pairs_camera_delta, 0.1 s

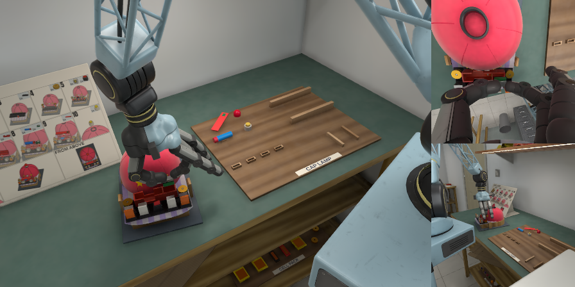R -104 78 765, 20 72 66, 94 -33 8, 7, tips 0 -16 158, 30 95 176, 0 14 160, -30 108 170. Camera 656, -6 -76 -64

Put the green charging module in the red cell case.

position x=+0 y=+2 z=+1 rotation rx=-0.3 ry=-0.2 rz=+0.3 grip=-7 thumb thumb_x=+0 thumb_y=+5 thumb_z=-3 index index_x=+0 index_y=+0 index_z=+0 middle middle_x=+0 middle_y=-9 middle_z=-5 ring ring_x=+0 ring_y=+1 ring_z=-1
